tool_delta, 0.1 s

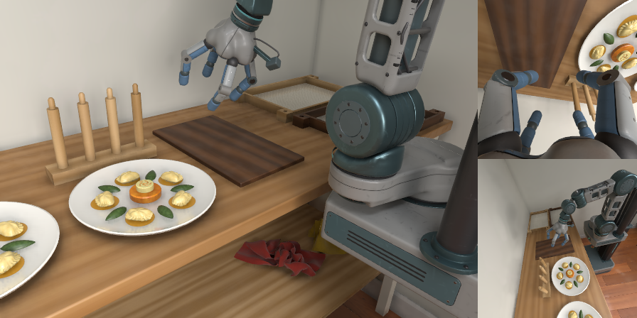R -53 251 847, -41 88 24, -90 -34 -28, 99, tips 0 -59 158, 59 0 158, 0 59 158, -59 0 158. Base. Camera 435, 2 45 89, 100 -4 0

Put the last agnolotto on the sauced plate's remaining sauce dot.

R472468490502500501501t500500500i500500500m500500500r500500500 B500500500
